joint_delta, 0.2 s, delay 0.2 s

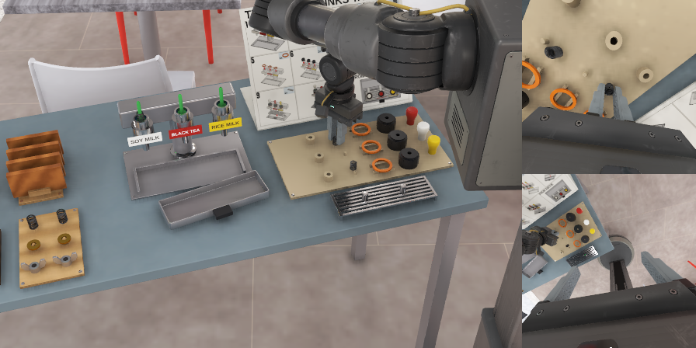R joints 145 -6 -133 103 -30 43 -158, 457 -7 447, 0 0 -100, 0 -100 0, 110. L joints 74 35 -115 81 -55 -8 91, 515 316 21, 0 0 -100, 71 70 0, 16. Torso joints 867. Base. Camera -840 465 1131, 74 2 -67, 0 -100 -3

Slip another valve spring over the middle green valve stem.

R501500501501500500501500 L540540510563462500502494 B500500500
